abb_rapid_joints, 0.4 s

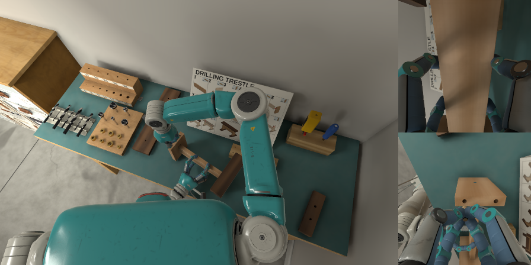R joints 96 26 -89 94 -83 75 -11, 403 -10 195, 0 -1 -100, 12 -99 1, 1, tips 0 -6 122, 7 0 122, 0 8 123, -7 0 123. L joints -3 -2 -57 89 -99 -16 140, 341 -129 81, 77 -64 1, -44 -54 -71, 78, tips 0 48 122, 44 0 123, 0 -43 122, -49 0 122. Torso joints 569. Base. Camera 28 -166 1025, 44 4 -90, -4 -100 -7
T_ROB_R: MoveAbsJ [96.1,25.8,-89.2,94.4,-82.9,74.6,-11.0], vmax, fine, tool0;
T_ROB_R: g_MoveTo 1.4;
T_ROB_R: Set_thumb [0.0,-6.4,122.5];
T_ROB_R: Set_index [7.4,0.0,122.1];
T_ROB_R: Set_middle [0.0,8.4,123.0];
T_ROB_R: Set_ring [-7.3,0.0,122.5];
T_ROB_L: MoveAbsJ [-3.5,-2.0,-57.1,89.1,-99.3,-16.5,140.0], vmax, fine, tool0;
T_ROB_L: g_MoveTo 77.9;
T_ROB_L: Set_thumb [0.0,48.0,122.4];
T_ROB_L: Set_index [44.2,0.0,122.6];
T_ROB_L: Set_middle [0.0,-43.3,122.4];
T_ROB_L: Set_ring [-49.1,0.0,122.1];
Set_torso [568.7];
Set_base [0.0,0.0,0.0];

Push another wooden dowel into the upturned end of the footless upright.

T_ROB_R: MoveAbsJ [96.1,25.8,-89.1,94.4,-82.9,74.6,-10.9], vmax, fine, tool0;
T_ROB_R: g_MoveTo 0.0;
T_ROB_R: Set_thumb [0.0,13.6,108.4];
T_ROB_R: Set_index [-19.6,2.0,101.0];
T_ROB_R: Set_middle [0.0,-22.5,97.0];
T_ROB_R: Set_ring [21.7,2.0,99.5];
T_ROB_L: MoveAbsJ [-2.2,-1.1,-58.4,88.0,-100.6,-18.3,143.2], vmax, fine, tool0;
T_ROB_L: g_MoveTo 62.6;
T_ROB_L: Set_thumb [0.0,3.9,106.3];
T_ROB_L: Set_index [-15.8,-4.0,85.6];
T_ROB_L: Set_middle [4.0,13.7,83.4];
T_ROB_L: Set_ring [8.9,-4.0,92.1];
